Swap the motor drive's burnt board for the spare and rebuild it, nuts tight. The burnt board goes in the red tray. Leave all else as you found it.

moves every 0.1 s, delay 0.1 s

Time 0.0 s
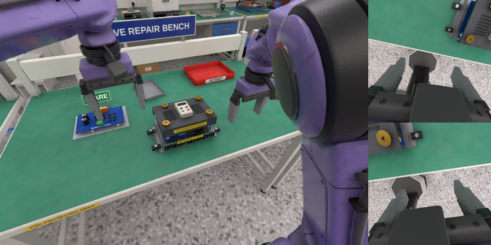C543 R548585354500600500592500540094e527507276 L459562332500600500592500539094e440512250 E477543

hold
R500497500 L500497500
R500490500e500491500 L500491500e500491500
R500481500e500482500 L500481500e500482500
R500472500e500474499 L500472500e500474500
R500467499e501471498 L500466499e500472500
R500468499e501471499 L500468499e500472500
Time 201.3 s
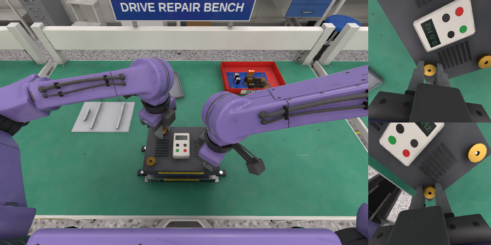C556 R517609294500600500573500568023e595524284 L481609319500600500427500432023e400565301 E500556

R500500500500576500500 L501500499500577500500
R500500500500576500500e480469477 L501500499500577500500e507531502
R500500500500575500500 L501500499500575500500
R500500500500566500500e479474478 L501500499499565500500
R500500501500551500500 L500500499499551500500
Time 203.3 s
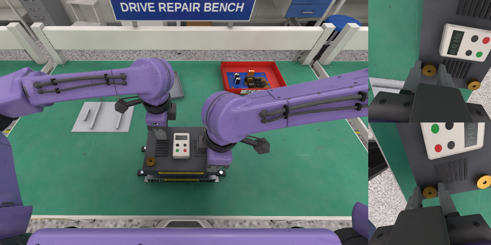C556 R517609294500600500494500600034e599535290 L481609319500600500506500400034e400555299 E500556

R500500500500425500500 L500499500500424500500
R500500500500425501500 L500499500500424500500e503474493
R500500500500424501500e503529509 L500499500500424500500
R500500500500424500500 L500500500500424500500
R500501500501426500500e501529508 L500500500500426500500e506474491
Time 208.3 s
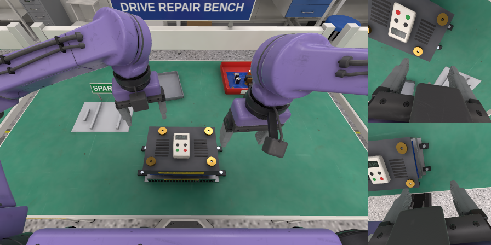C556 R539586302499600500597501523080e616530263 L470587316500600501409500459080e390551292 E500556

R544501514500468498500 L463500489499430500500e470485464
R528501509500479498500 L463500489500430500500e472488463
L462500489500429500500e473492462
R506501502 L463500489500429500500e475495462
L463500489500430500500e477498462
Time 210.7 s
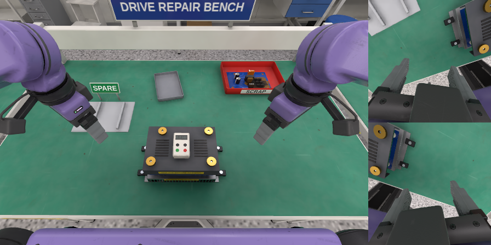C556 R554587306500600500583500556080e623539260 L439586307500600500582500443080e370548261 E500556

hold
hold
hold
hold
hold
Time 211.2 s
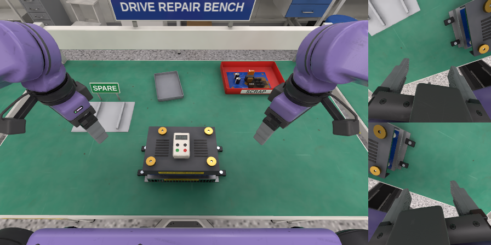C556 R554587306500600500583500556080e623539260 L439586307500600500582500443080e370548261 E500556

done
